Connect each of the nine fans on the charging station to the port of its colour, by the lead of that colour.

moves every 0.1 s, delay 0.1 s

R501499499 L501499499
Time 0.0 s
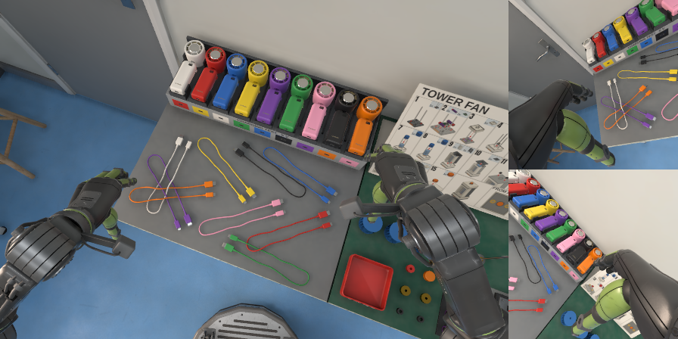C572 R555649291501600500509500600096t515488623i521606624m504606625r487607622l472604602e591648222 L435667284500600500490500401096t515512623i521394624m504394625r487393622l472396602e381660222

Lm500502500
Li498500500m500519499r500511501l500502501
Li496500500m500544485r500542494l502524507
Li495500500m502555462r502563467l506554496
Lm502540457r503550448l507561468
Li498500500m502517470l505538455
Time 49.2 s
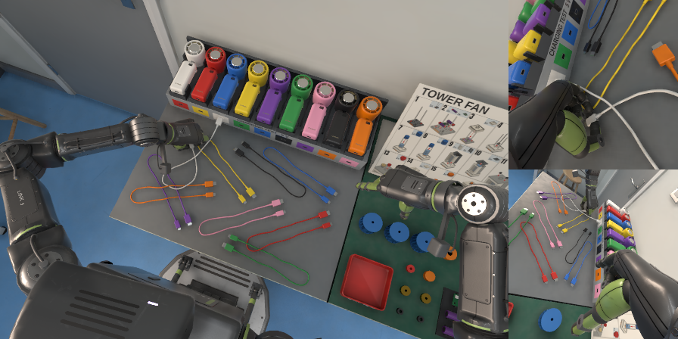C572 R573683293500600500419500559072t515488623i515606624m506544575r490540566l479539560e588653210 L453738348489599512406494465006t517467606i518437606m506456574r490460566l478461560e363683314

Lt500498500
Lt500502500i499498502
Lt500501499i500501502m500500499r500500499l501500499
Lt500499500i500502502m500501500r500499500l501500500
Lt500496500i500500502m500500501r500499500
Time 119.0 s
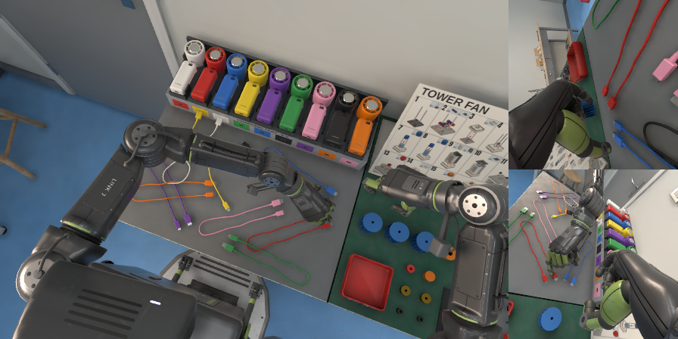C572 R573683293500600500419500559026t516519606i516575608m506544574r490540566l479539560e589664214 L548724299563572529469489594049t515497624i515409625m507457574r490460566l479461559e440672322

hold
L499509500504502499500
L498520501507504498500
L498521500505503498500e499520497
L499517499503501499500e500520496
L501510492e504515495
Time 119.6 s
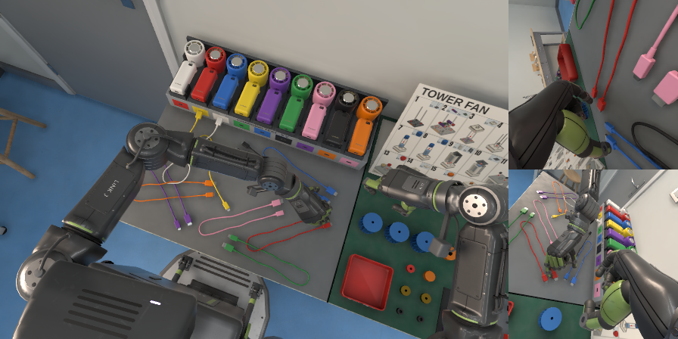C572 R573683293500600500419500559026t516519606i516575608m506544574r490540566l479539560e589664214 L548731299566569531472483595049t515497624i515409625m507457574r490460566l479461559e440679321

L504502484e507512494
L504501480i501499500e508512493
L503500482t500498499i501502496e507512493
L501496489t501492493i502510482
L500492495499501500500t501488484i502510483
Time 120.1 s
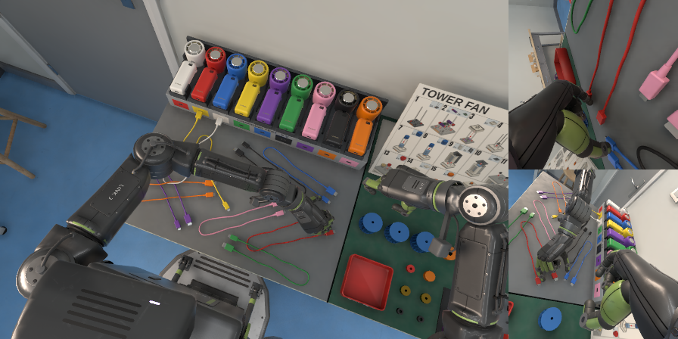C572 R573683293500600500419500559026t516519606i516575608m506544574r490540566l479539560e589664214 L550733292566568532472483594045t515496624i514414623m507457574r490460566l479461559e442684318

L500492501497500499500t500490484i501508488
L499498503495500498500t500491489i501509497
L499501503494500497500t501490496i501505500
L499503503494500498500i501505500
L499503503494500498500t501497500i501504500
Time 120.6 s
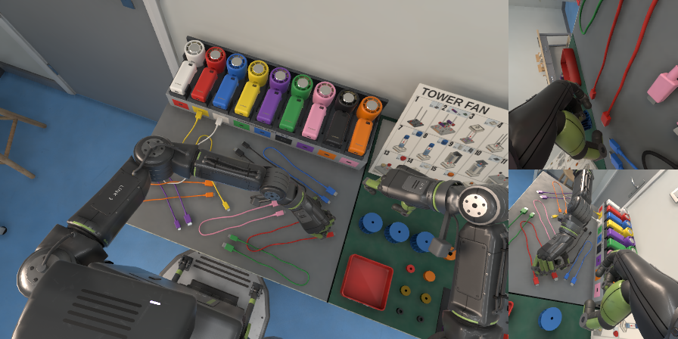C572 R573683293500600500419500559026t516519606i516575608m506544574r490540566l479539560e589664214 L551732293568569526472491596020t516478607i517429608m507457574r490460566l479461559e440688318

L499503503494500498500i500503500
hold
L499500500t500500499
Lt500496498i501505498m500500499r500500499l500500499
Lt500497500i500501500m499500500r500500501l500500501
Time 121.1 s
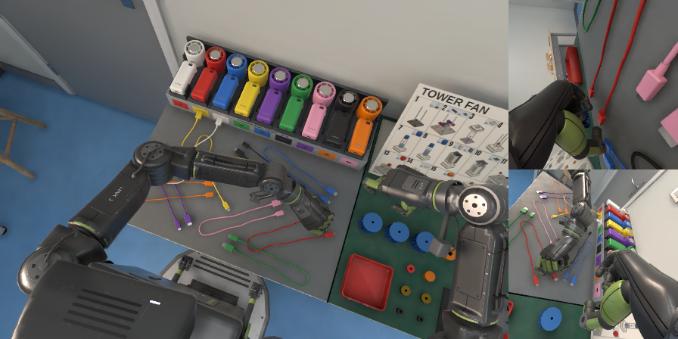C572 R573683293500600500419500559026t516519606i516575608m506544574r490540566l479539560e589664214 L551733294569569522472498596017t517476606i517432608m507457574r490460566l479461559e439692317

Lt500495499i501505498m500500499r500500499l500500499
Lt500500501i500498501m500500501r500500501l500500501
hold
L499498499i499497501
hold
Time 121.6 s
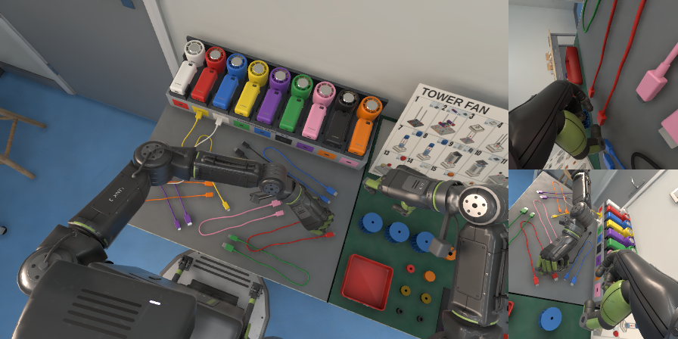C572 R573683293500600500419500559026t516519606i516575608m506544574r490540566l479539560e589664214 L551733294569569522472498596014t517474607i517433608m506457575r490460566l479461560e439691317

hold
hold
L499505500500499498500
L500511501500497497500
L500512501
L501509500
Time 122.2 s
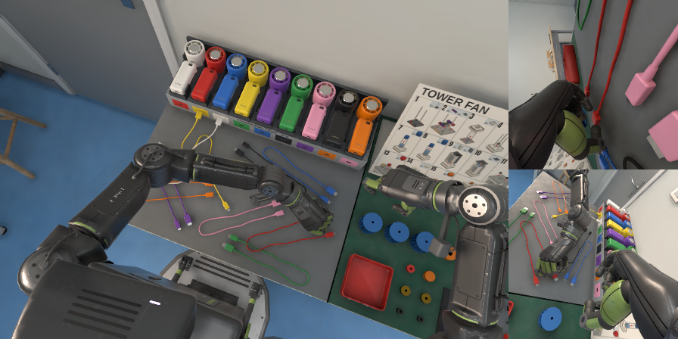C572 R573683293500600500419500559026t516519606i516575608m506544574r490540566l479539560e589664214 L551737294570567524469498595014t517474606i517433607m506457575r490460566l479461560e438694316

L500505499
Li500499501
Lt501495500i500504501
hold
hold
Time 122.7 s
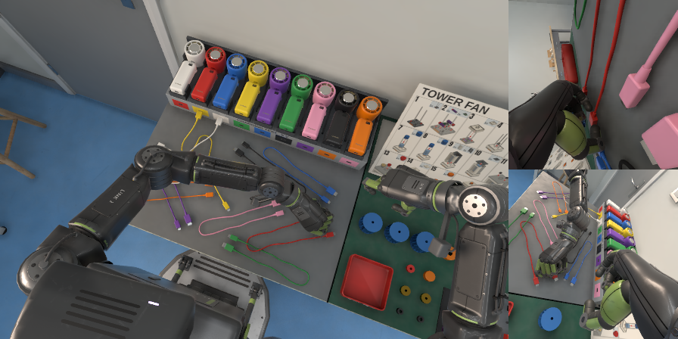C572 R573683293500600500419500559026t516519606i516575608m506544574r490540566l479539560e589664214 L552737293570567523469499595009t516471606i518435607m506457575r490460566l479461560e439695316

Lt501497500i500504501
hold
Lt501502500i501504501
Lt501504500i501504501
hold
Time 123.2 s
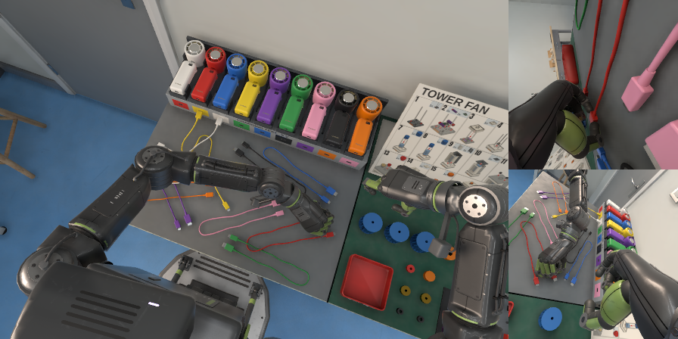C572 R573683293500600500419500559026t516519606i516575608m506544574r490540566l479539560e589664214 L552737293571567523470499595008t517470606i518438607m506457575r490460566l479461560e439695316

Li500505500
Lt500499500i500501500
Lt501494498i501504498m500500498r500500498l500499498
Lt501491497i502507496m500500497r500500497l501500497
L498500503t501491497i502509497m500500497r500500497l501500497
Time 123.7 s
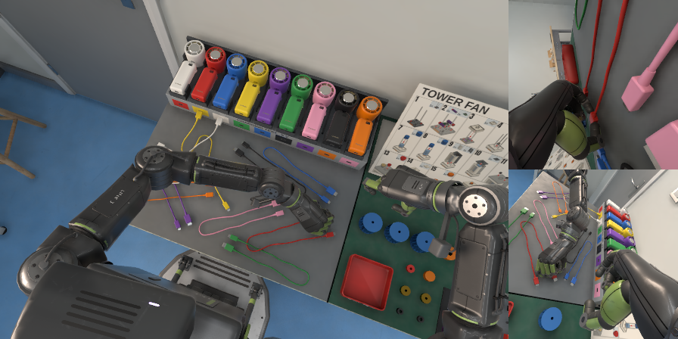C572 R573683293500600500419500559026t516519606i516575608m506544574r490540566l479539560e589664214 L552737293571567523469499595006t517469605i518439606m507457574r490460565l479461559e439695316

L498491502m500500497r500500497l501500497e501491504
L498483502i501509497m500500497r500500497e501488505
L499479500t500495498i500506497m500500497r500500497l500500498e500486505
L499483499t500498499i500504498m500500497r500500497l500500498e501490503
L499491499m500500497l500499498
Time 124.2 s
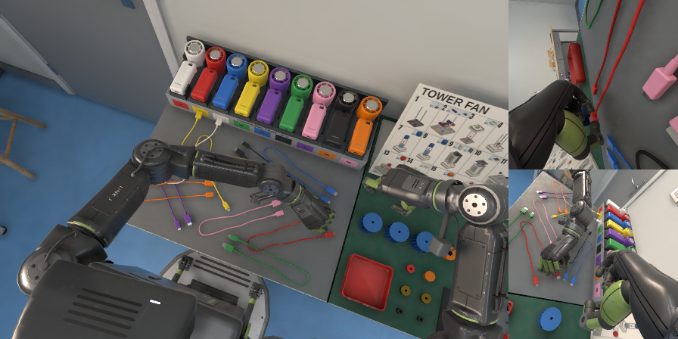C572 R573683293500600500419500559026t516519606i516575608m506544574r490540566l479539560e589664214 L552730294570567524469498595004t518468606i518440608m507457568r490460560l479461555e439690318

L499497499m500500497r500499498l500499498
Lm500500497l500499498
hold
L496493500500499499500t500497498i501506497m500499498r499499499l500499499
L491483501500497499500t500496498l500499499
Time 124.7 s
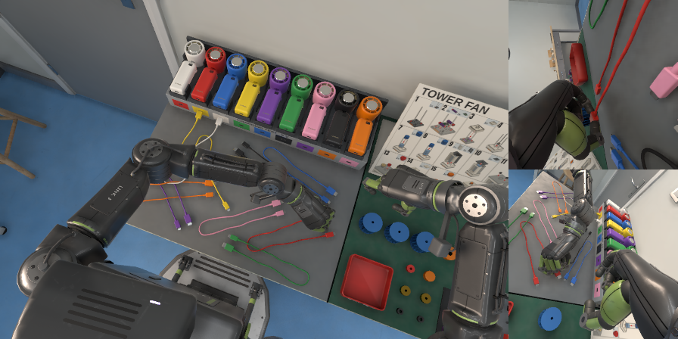C572 R573683293500600500419500559026t516519606i516575608m506544574r490540566l479539560e589664214 L551729294570567524469499595004t518468606i518440608m507456564r490459558l479459552e438689319

L486472504500495499500m500499499r500499498
L482463505500494498500m500499499r500499499
L478457507500493498500
L474457509500491498500e475469514
L470461511500490498500r500499499e472472512
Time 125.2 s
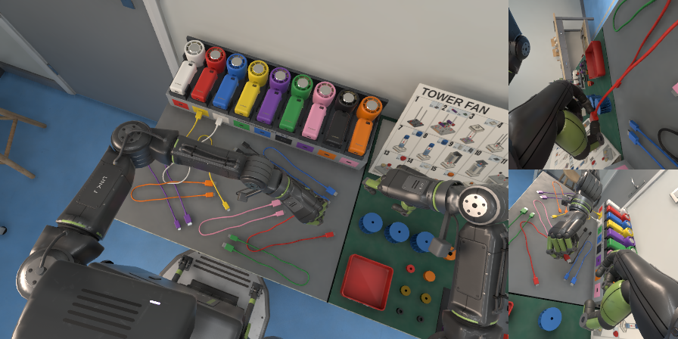C572 R573683293500600500419500559026t516519606i516575608m506544574r490540566l479539560e589664214 L541709298569565533457500590005t518468606i518440608m507455563r490458557l478458551e427676326

L467465514500490499500e470480509
L464469517500489499500
L462473519501488499500t500494497i502508496
L460477520501488499500t500493496i502509495
L460480520500489499500t500491496i502510494
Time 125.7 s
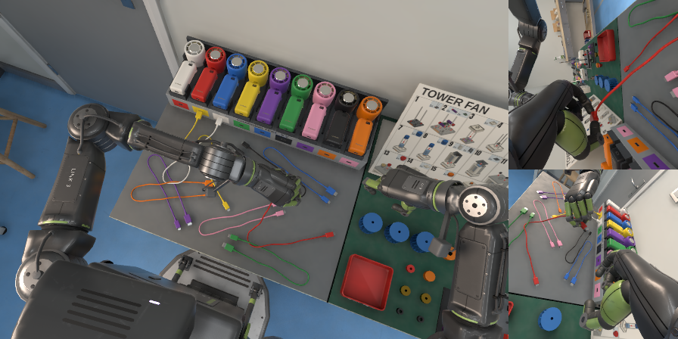C572 R573683293500600500419500559026t516519606i516575608m506544574r490540566l479539560e589664214 L521693308562563548439500579005t518467606i519440608m507455563r490457556l478458551e407668330

L459482522500489499500t501490495i502512493
L458484523501488500500t501489495i502513493
L459486523501488500500
L459488524501488500500
L458491526500488500500t500489494
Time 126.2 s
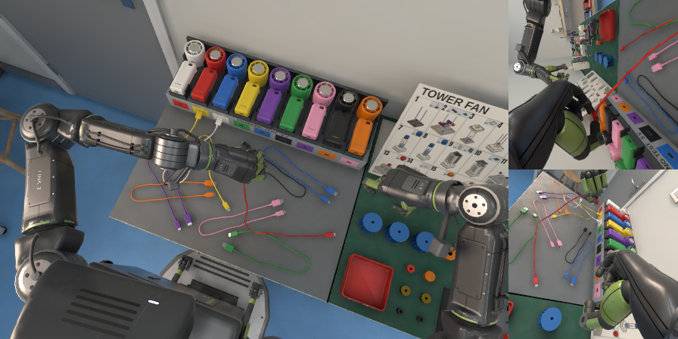C572 R573683293500600500419500559026t516519606i516575608m506544574r490540566l479539560e589664214 L498686322550562561423500564005t518467606i518440608m507455563r490457556l478458551e384665327

L458494527500488500500
L458497527500489500500t500491495i502511493e461497484
L459498527500489500500t500495497i502507496e463497481
L460499527500489500500t499496498i501506497e466498480
L461500526500489500500
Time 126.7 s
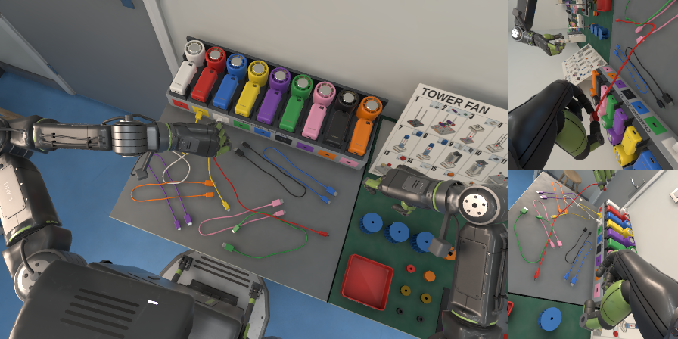C572 R573683293500600500419500559026t516519606i516575608m506544574r490540566l479539560e589664214 L475684337536562570411500546005t518467606i518440608m507455563r490457556l478458551e363664317

L466499523500490500500i501506496
L474499517500493500500
L484499511500496500500
L493499504500498501500
hold
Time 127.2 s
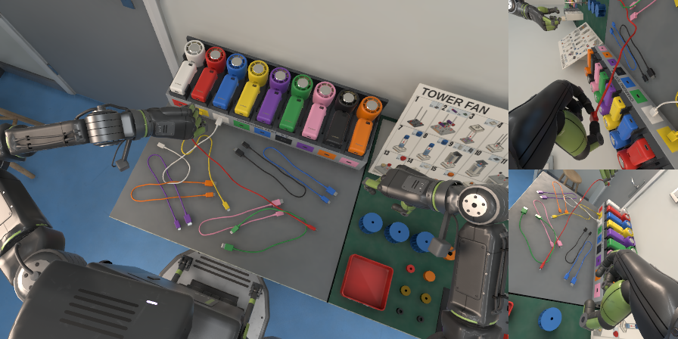C572 R573683293500600500419500559026t516519606i516575608m506544574r490540566l479539560e589664214 L463684346528562574406500535005t517467606i518440608m507455563r490457556l478458551e354664310

hold
hold
hold
hold
hold
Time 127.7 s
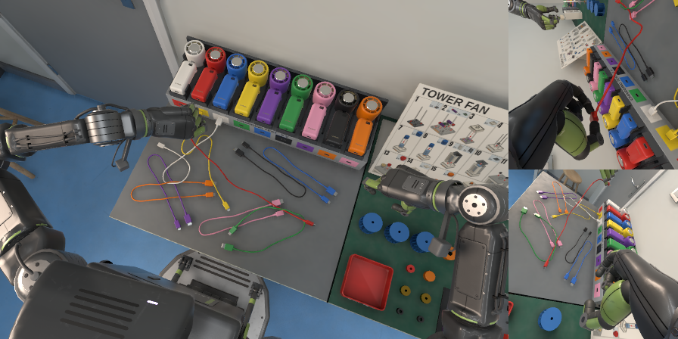C572 R573683293500600500419500559026t516519606i516575608m506544574r490540566l479539560e589664214 L463684346527562574406500535005t517467606i518440608m507455563r490457556l478458551e355664311

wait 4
L500498499
L507492495501501499500
L516485490502501499500
L525479485503502499500
L531474482503503499500
L534470480503503498500
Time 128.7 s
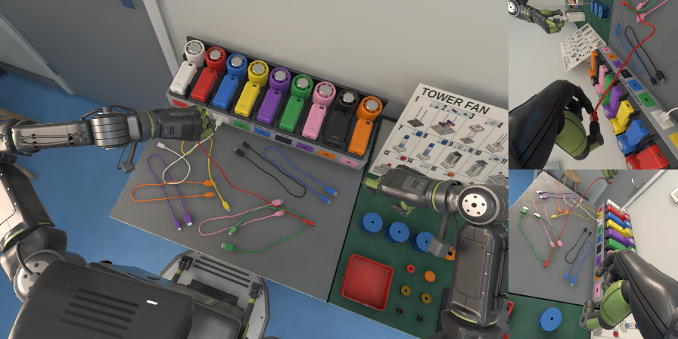C572 R573683293500600500419500559026t516519606i516575608m506544574r490540566l479539560e589664214 L472677341530559575407500537005t517467606i518440608m507455563r490457556l478458551e364661318

L534470479503502498500e537481518
L534470479503503498500
L535471479503503498500
L535471479504503498500
L534471479504504498500
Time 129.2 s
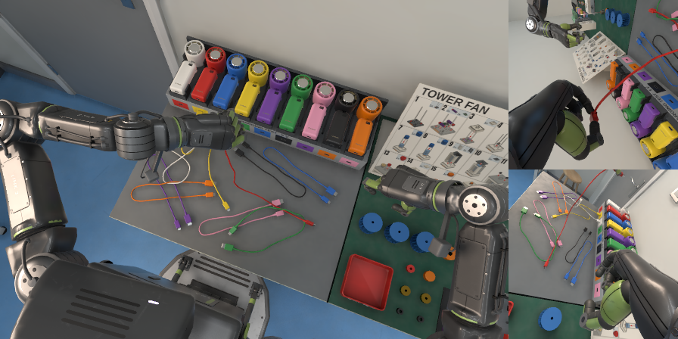C572 R573683293500600500419500559026t516519606i516575608m506544574r490540566l479539560e589664214 L492661330536554576409500542005t517467606i518440608m507455563r490457556l478458551e386650326

L534472479504504498500
L534473479504503498500
L534473479504503498500
L535472479503504497500e537479495
L533471480504504497500e534479492
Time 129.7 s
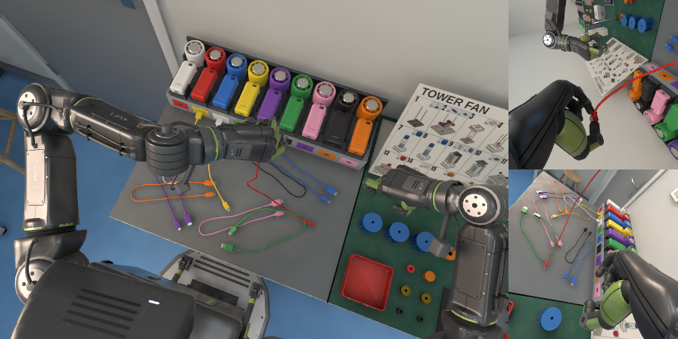C572 R573683293500600500419500559026t516519606i516575608m506544574r490540566l479539560e589664214 L513646319542547577412500548005t517467606i518440608m507455563r490457556l478458551e408639326

L529470482504504497500t500495498i501508496e531481490
L524468484504503497500t501494497i502509495
L519466488504502497500t501492496i502510494
L513465491504502498500t501491496i502511494
L507464494503502498500t501490495i502512493
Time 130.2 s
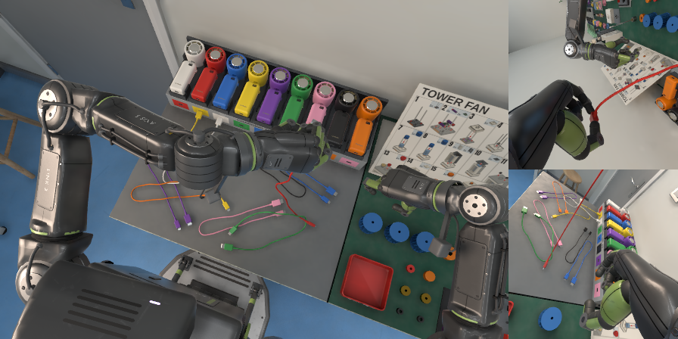C572 R573683293500600500419500559026t516519606i516575608m506544574r490540566l479539560e589664214 L528629311548540578415500552005t518468606i518440608m507455563r490457556l478458551e421628320

L501464497503501498500i502511494
L497465499503500498500i503512493
L496466499503500497500t500493496i502509495
L496468499503500497500t500496498i501506497
L496471500503500498500
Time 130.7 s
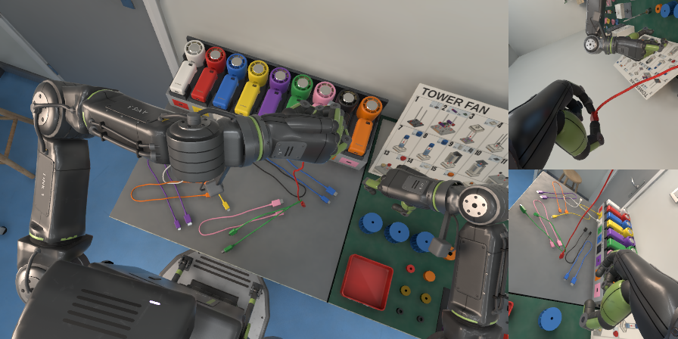C572 R573683293500600500419500559026t516519606i516575608m506544574r490540566l479539560e589664214 L529610310550533580415500553005t518467606i520440608m507455563r490457556l478458551e423621315

L496476500
L497486500
Le499496498
hold
L498499499
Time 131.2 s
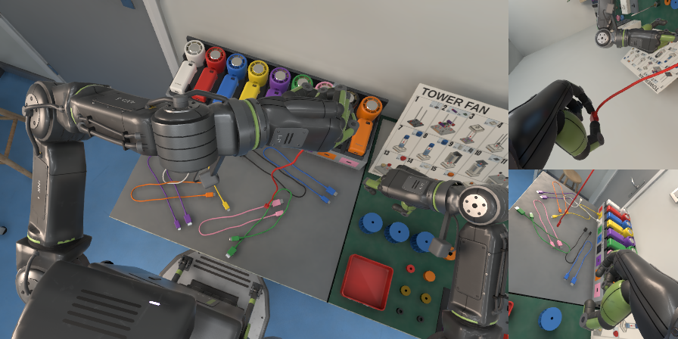C572 R573683293500600500419500559026t516519606i516575608m506544574r490540566l479539560e589664214 L528602311551531580415500553005t518468606i519440608m507455563r490457556l478458551e423618313

hold
hold
hold
hold
hold
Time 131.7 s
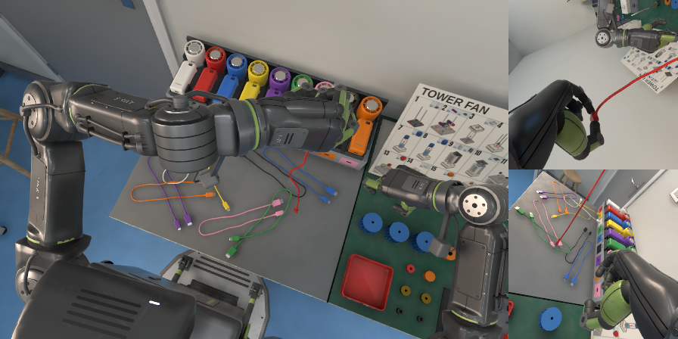C572 R573683293500600500419500559026t516519606i516575608m506544574r490540566l479539560e589664214 L528602311551531580415500553005t518468606i519440608m507455563r490457556l478458551e423618313

hold
hold
hold
hold
hold
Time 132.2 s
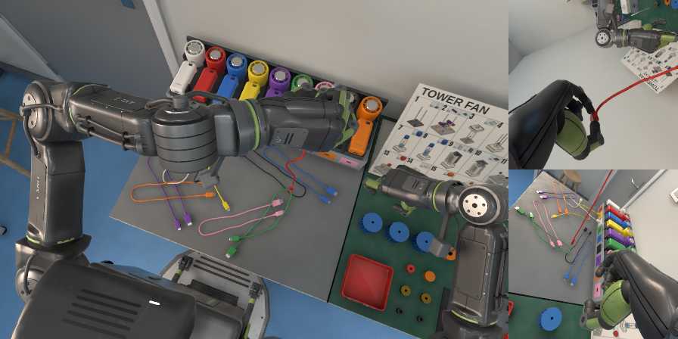C572 R573683293500600500419500559026t516519606i516575608m506544574r490540566l479539560e589664214 L528602311551531580415500553005t518468606i519440608m507455563r490457556l478458551e423618313

hold
hold
hold
hold
hold
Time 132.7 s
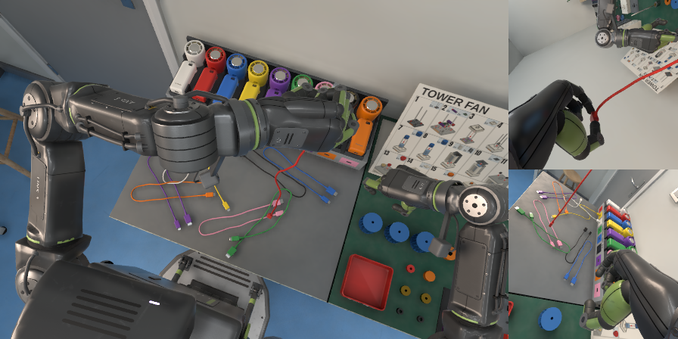C572 R573683293500600500419500559026t516519606i516575608m506544574r490540566l479539560e589664214 L528602311551531580415500553005t518468606i519440608m507455563r490457556l478458551e423618313

hold
hold
hold
hold
hold
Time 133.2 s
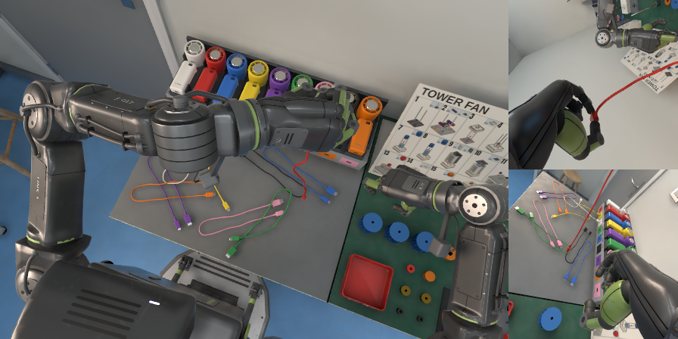C572 R573683293500600500419500559026t516519606i516575608m506544574r490540566l479539560e589664214 L528602311551531580415500553005t518468606i519440608m507455563r490457556l478458551e423618313

hold
hold
hold
hold
hold
